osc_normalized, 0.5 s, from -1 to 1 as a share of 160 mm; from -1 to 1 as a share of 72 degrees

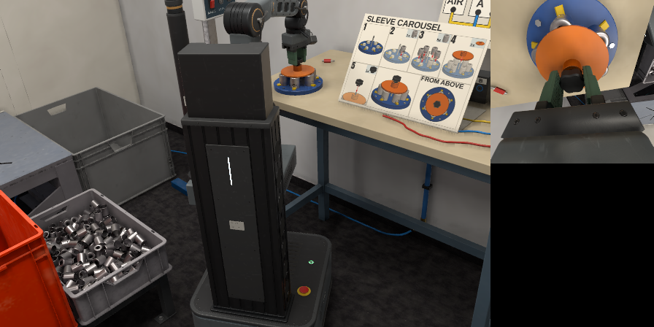R 374 -81 952, 0 0 -100, -83 56 0, 34. Base. Camera -1342 -443 1543, 82 29 -50, 28 -96 -9

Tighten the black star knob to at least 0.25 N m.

[0.000, 0.000, 0.000, 0.000, 0.000, -0.052, -0.49, 0.000, 0.000, 0.000]
